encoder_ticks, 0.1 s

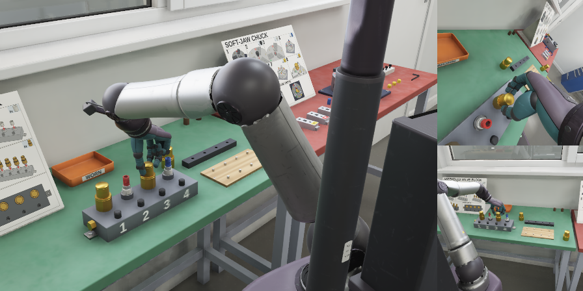R joints -70 33 -52 89 -12 61 82, 526 179 99, -1 0 -100, 61 -79 -1, 32, tips 15 23 125, 24 69 125, 6 70 126, -10 41 60, -22 39 54. Torso joints 468. Base. Camera -397 541 644, 77 -47 -44, -51 -86 2
1247,2418,1455,3061,1911,2747,2985,32,15,23,125,24,69,125,6,70,126,-10,41,60,-22,39,54,468,0,0,2048

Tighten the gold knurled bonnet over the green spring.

1285,2278,1527,3194,1847,2495,2699,31,15,23,125,24,69,125,6,69,125,-10,40,64,-22,40,56,468,0,0,2048
